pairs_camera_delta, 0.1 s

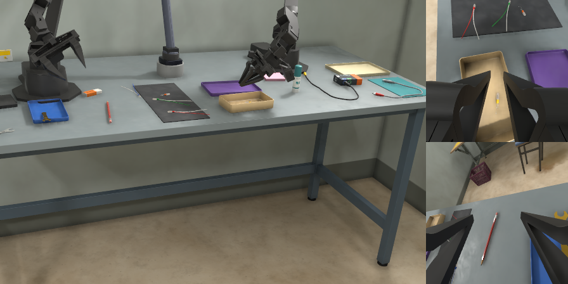R -399 -203 1591, 62 76 -17, -77 57 -29, 66. L 97 -190 1788, -68 68 26, -14 -47 87, 18. Camera 1416, 6 -91 -41

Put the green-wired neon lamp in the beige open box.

R: position x=+0 y=+0 z=+0 | L: position x=-44 y=-10 z=-6 rotation rx=-0.7 ry=+3.4 rz=+1.2 grip=+2
